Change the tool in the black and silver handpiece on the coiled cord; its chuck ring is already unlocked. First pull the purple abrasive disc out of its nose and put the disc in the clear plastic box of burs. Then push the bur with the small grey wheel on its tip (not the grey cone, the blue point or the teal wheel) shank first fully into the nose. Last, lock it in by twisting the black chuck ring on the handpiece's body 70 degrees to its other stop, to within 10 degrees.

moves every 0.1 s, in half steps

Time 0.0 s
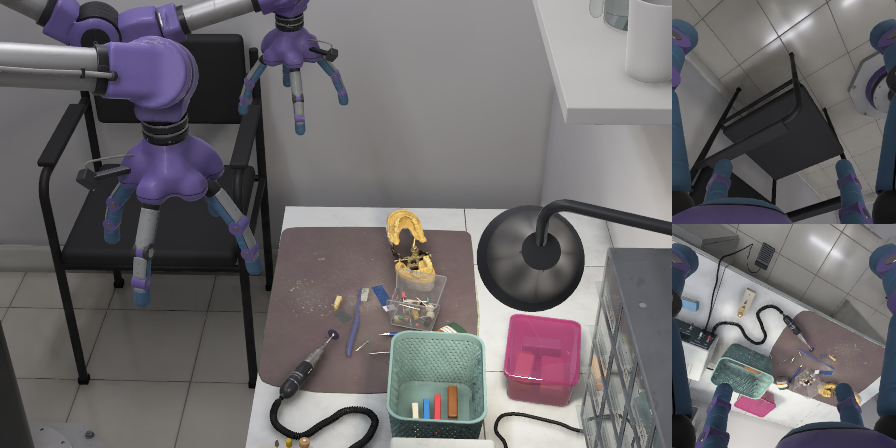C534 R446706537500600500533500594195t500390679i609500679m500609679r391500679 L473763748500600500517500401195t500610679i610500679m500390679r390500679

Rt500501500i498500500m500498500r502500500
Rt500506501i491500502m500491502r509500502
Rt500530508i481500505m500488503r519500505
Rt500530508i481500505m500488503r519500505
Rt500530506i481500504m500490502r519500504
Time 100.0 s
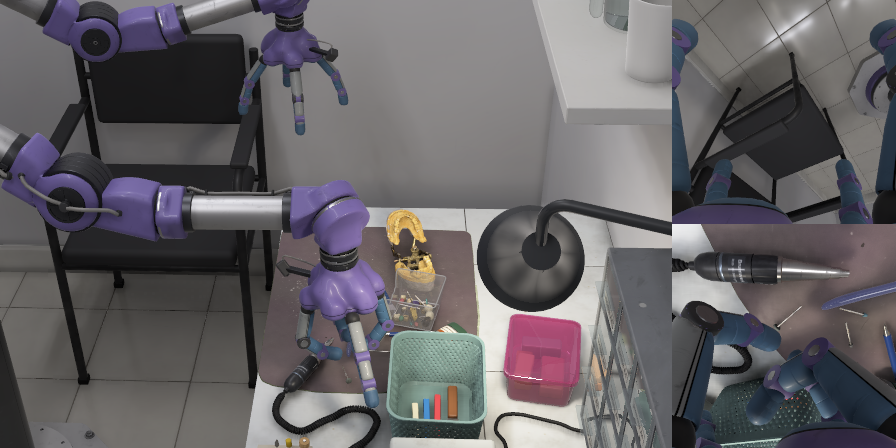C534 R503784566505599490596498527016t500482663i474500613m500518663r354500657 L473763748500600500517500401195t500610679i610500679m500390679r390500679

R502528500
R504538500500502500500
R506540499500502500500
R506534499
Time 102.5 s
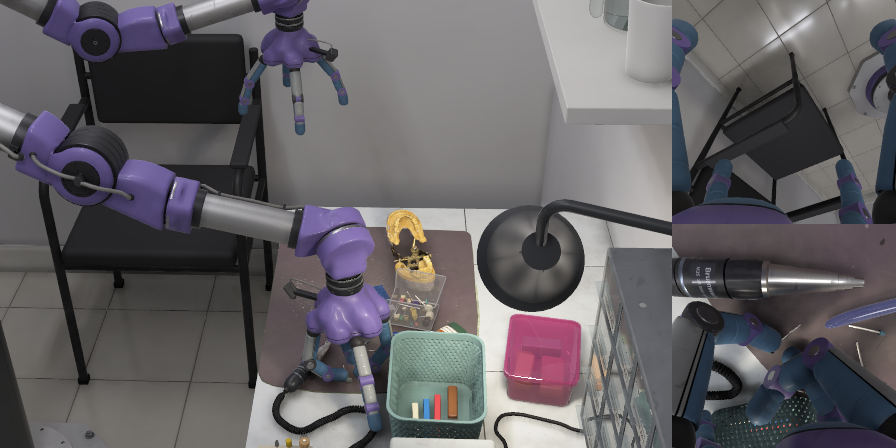C534 R505795566505599490597497525009t500482662i474500613m500511663r354500657 L473763748500600500517500401195t500610679i610500679m500390679r390500679

hold
hold
hold
R498504500
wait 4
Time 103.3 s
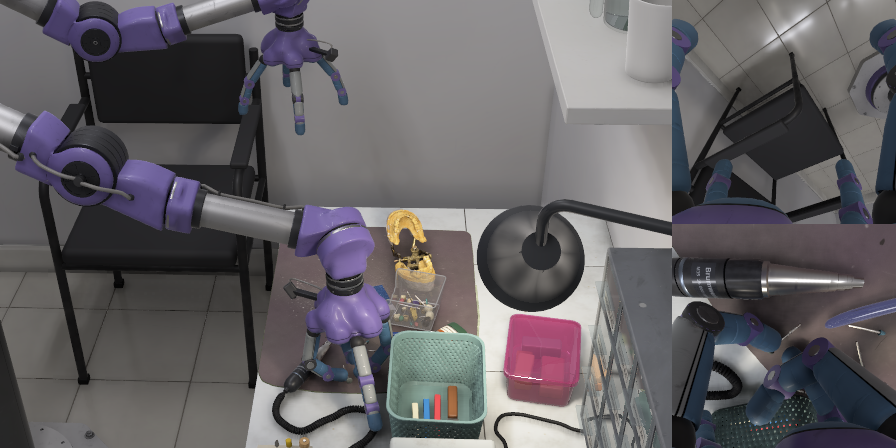C534 R505795566505599490597497525009t500482662i474500613m500511663r354500657 L473763748500600500517500401195t500610679i610500679m500390679r390500679

hold
Rm500494500
hold
Rm500495500
Rm501500501
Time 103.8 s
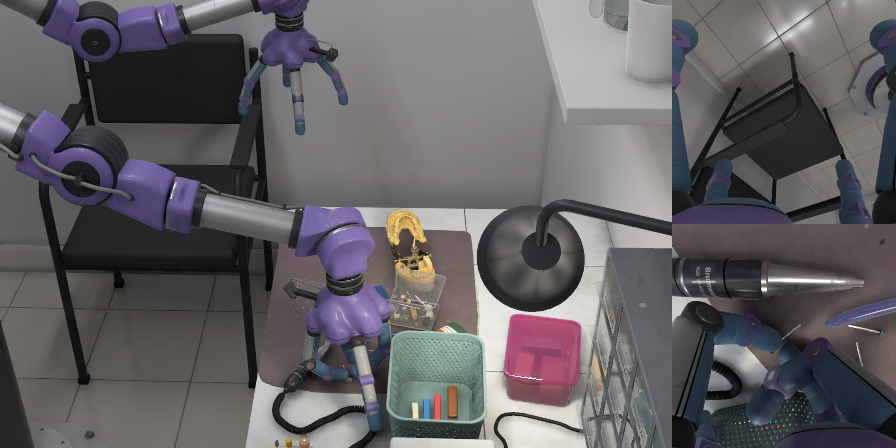C534 R505795566505599490597497525003t500483662i474500613m500506663r354500657 L473763748500600500517500401195t500610679i610500679m500390679r390500679

Rt500498502m500501502
hold
hold
R498504500
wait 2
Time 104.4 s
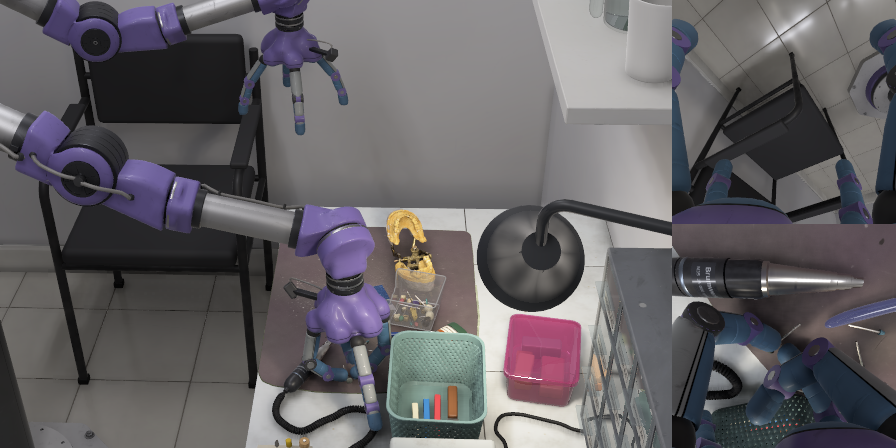C534 R505795566505599490597497525003t500482663i474500613m500505663r354500657 L473763748500600500517500401195t500610679i610500679m500390679r390500679

Rm500494499
hold
Rm501496500
Rm501500501
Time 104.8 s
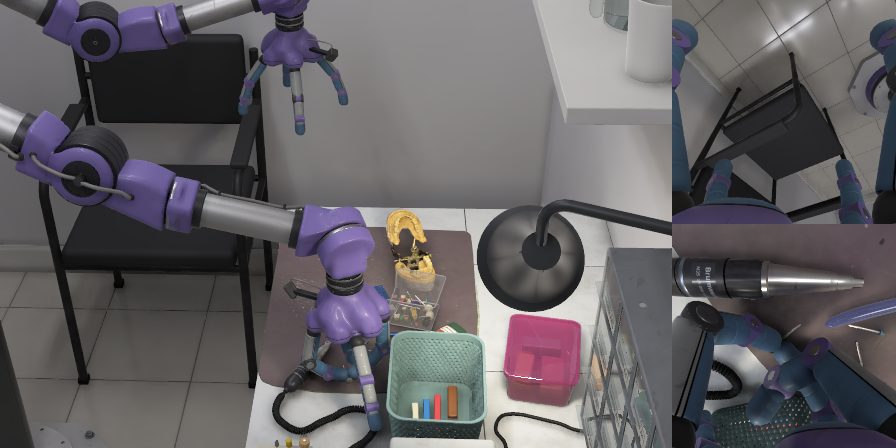C534 R505795566505599490597497525000t500482663i474500613m500501663r354500657 L473763748500600500517500401195t500610679i610500679m500390679r390500679

Rt500497502
Rm500501502
hold
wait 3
R498508500
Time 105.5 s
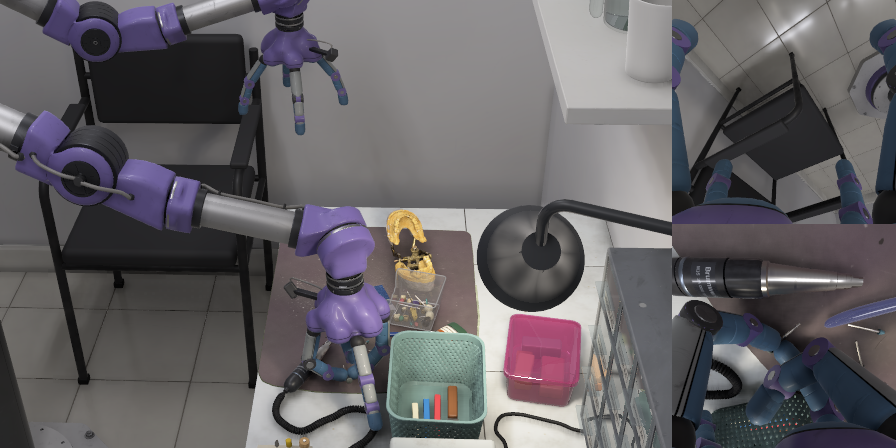C534 R505795566505599490597497525000t500482663i474500613m500500663r354500657 L473763748500600500517500401195t500610679i610500679m500390679r390500679

hold
hold
hold
Rm500493497
hold
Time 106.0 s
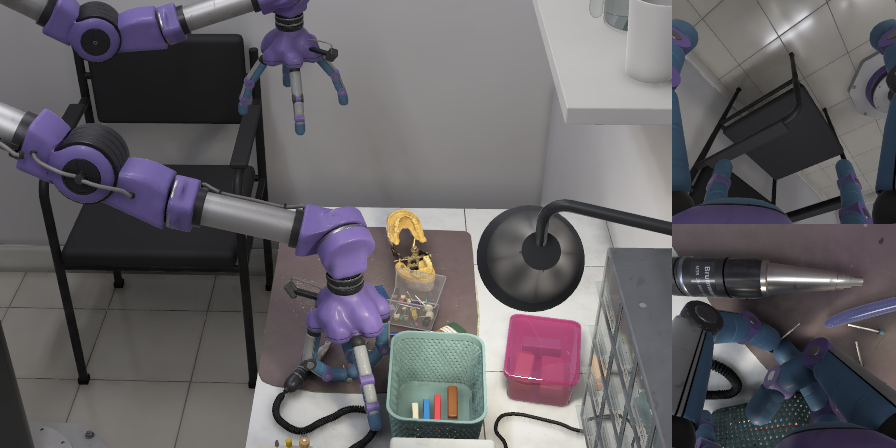C534 R505795566505599490597497525000t500481663i474500613m500499663r354500657 L473763748500600500517500401195t500610679i610500679m500390679r390500679

Rm500495498
Rm500498499
Rm500498500
Rt500497503
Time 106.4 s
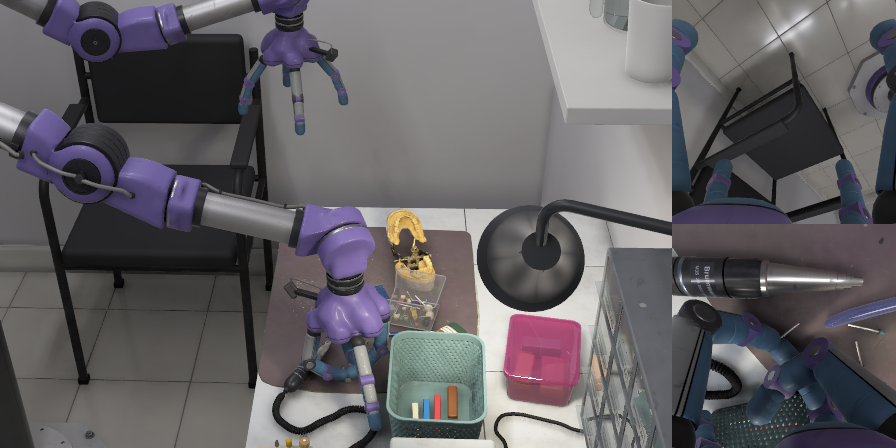C534 R505795566505599490597497525000t500481662i474500613m500496662r354500657 L473763748500600500517500401195t500610679i610500679m500390679r390500679

hold
hold
R496508498
hold
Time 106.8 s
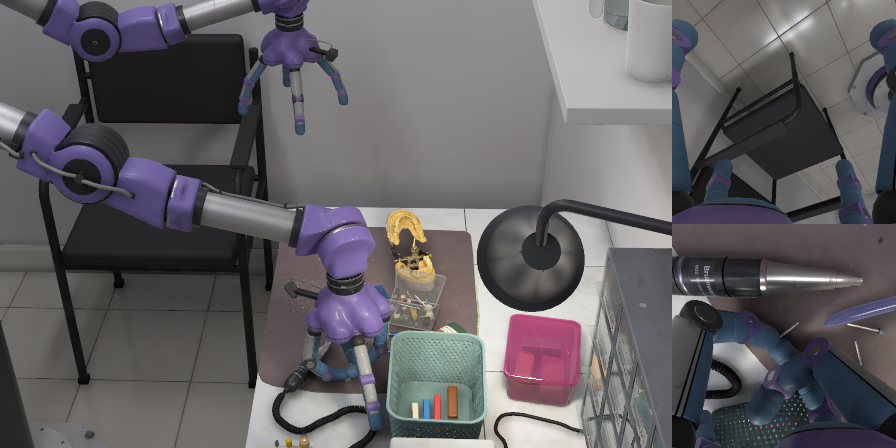C534 R505795566506599490597497525000t500481663i474500613m500495663r354500657 L473763748500600500517500401195t500610679i610500679m500390679r390500679

Rm500499500
hold
Rt500497503
Rt500496503m501500500
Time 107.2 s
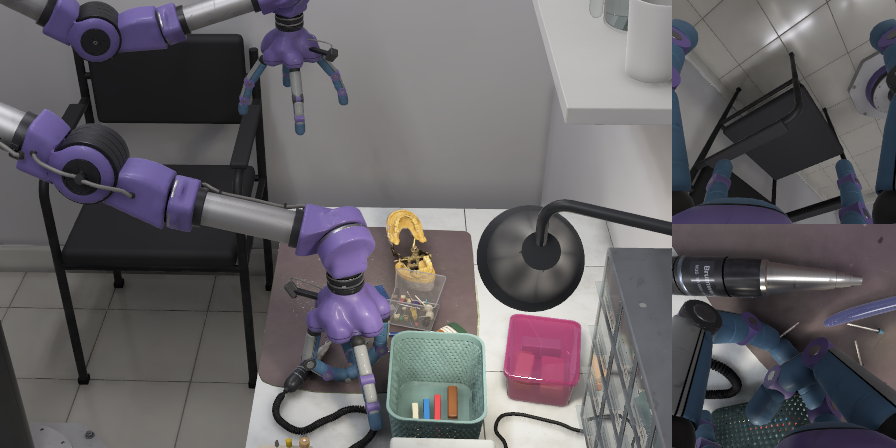C534 R505795566506599490597497525000t500480663i474500613m500495663r354500657 L473763748500600500517500401195t500610679i610500679m500390679r390500679

R496508498m501500501
R496506498
Rm500501501
R498506500
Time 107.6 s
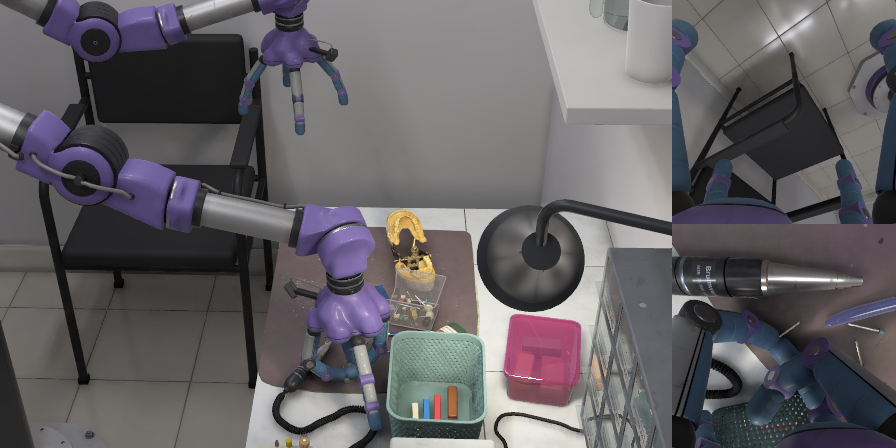C534 R505795566505599490597497525000t500480663i474500613m500495663r354500657 L473763748500600500517500401195t500610679i610500679m500390679r390500679

R498504500
Rt500497503m500500502
Rt500500501m500494497
Rm500493496
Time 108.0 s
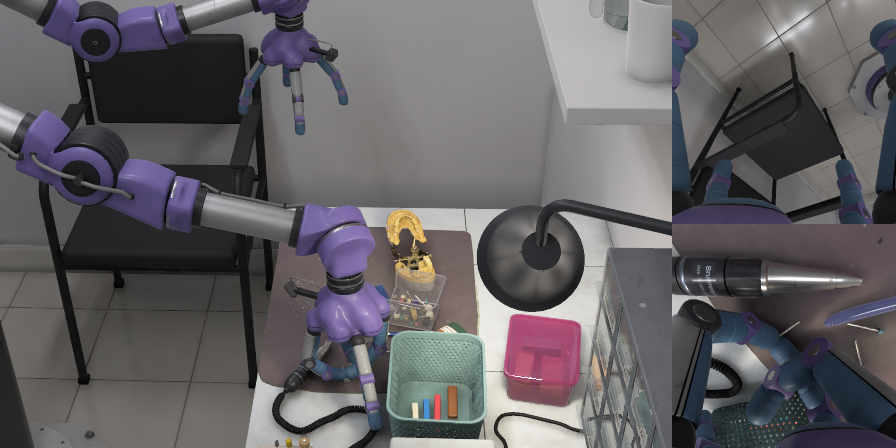C534 R505795566505599490597497525000t500480664i474500613m500494663r354500657 L473763748500600500517500401195t500610679i610500679m500390679r390500679

Rm500495496
Rm500498499
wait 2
R500504500
Rm501499500
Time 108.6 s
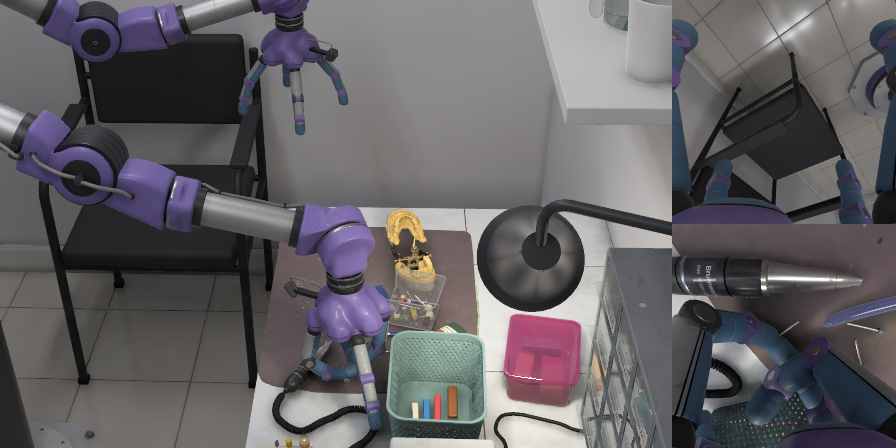C534 R505795566505599490597497525000t500480664i474500613m500492662r354500657 L473763748500600500517500401195t500610679i610500679m500390679r390500679

hold
R498502500
hold
hold
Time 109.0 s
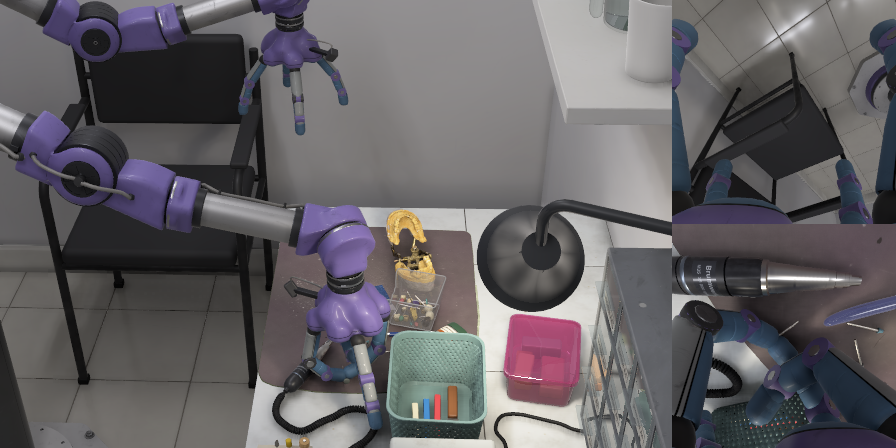C534 R505795566505599490597497525000t500479665i474500613m500492663r354500657 L473763748500600500517500401195t500610679i610500679m500390679r390500679

hold
R500502500
hold
R498500500
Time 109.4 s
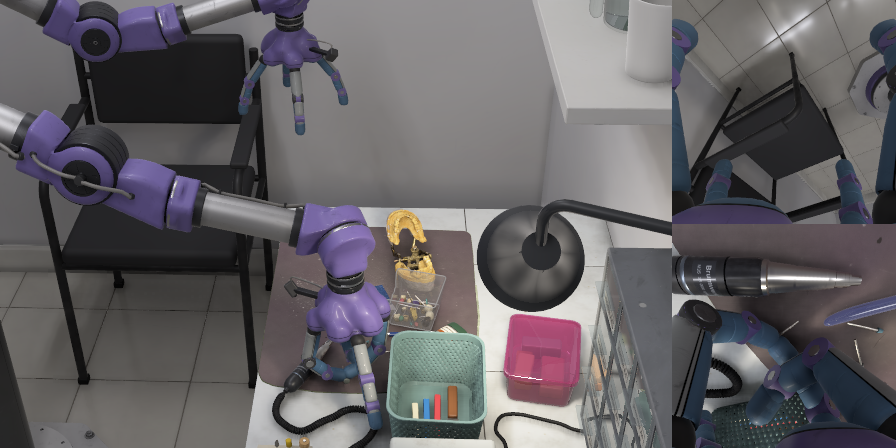C534 R505795566505599490597497525000t500480665i474500613m500492663r354500657 L473763748500600500517500401195t500610679i610500679m500390679r390500679

hold
R500500498
Rm500498499
R500500500m500497499
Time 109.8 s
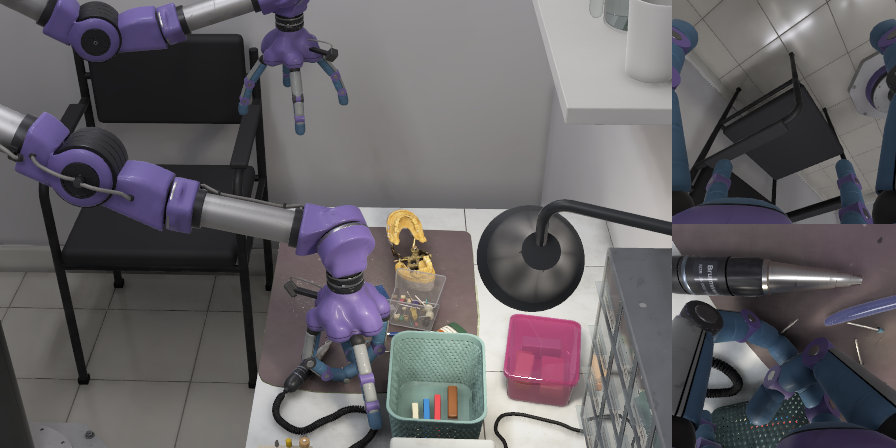C534 R505794566505599490597497525000t500479665i474500613m501492663r354500657 L473763748500600500517500401195t500610679i610500679m500390679r390500679

Rm500496498
R500500500
Rm500496497
hold
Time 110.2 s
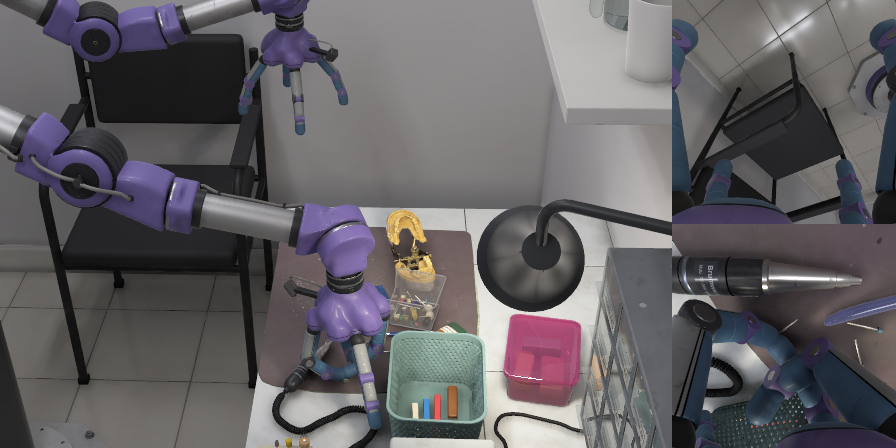C534 R505794566505599490597497525000t500479665i474500613m501491663r354500657 L473763748500600500517500401195t500610679i610500679m500390679r390500679

R500500500
R500498500
hold
R500496500
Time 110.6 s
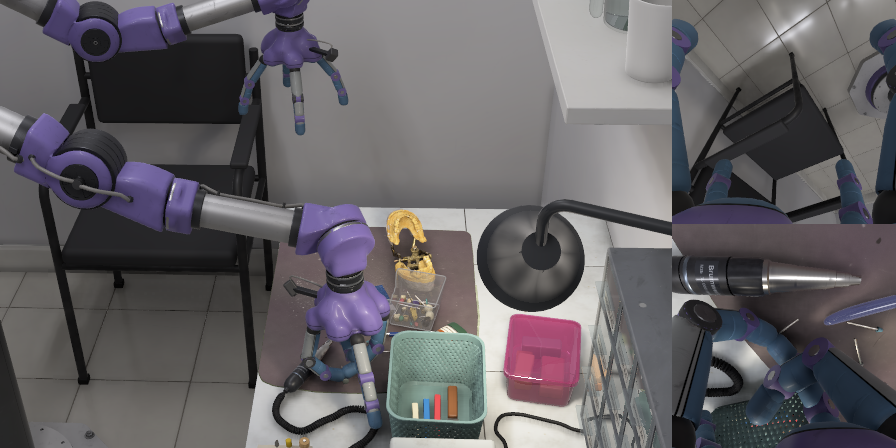C534 R505794566505599490597497525000t500477666i474500613m501490663r354500657 L473763748500600500517500401195t500610679i610500679m500390679r390500679

R500494500
R500494500
R500492500
R498492500
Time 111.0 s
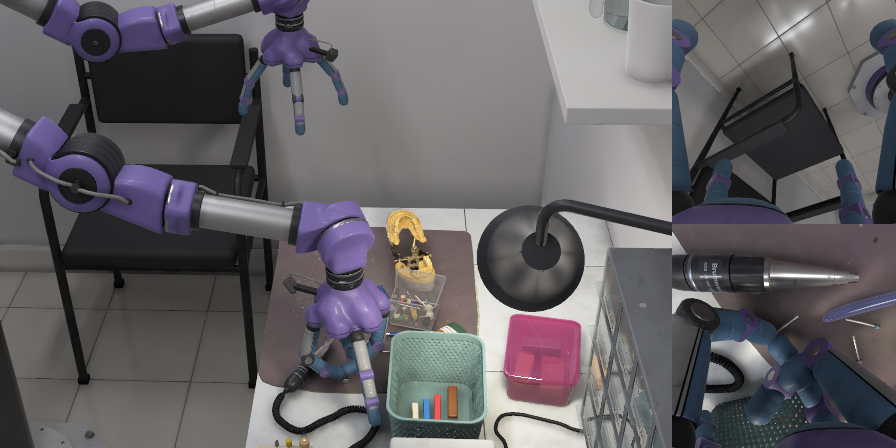C534 R505792566505599490597497525000t500476667i474500613m501491664r354500657 L473763748500600500517500401195t500610679i610500679m500390679r390500679

R498490500
R496490500
R498488500
R498488500
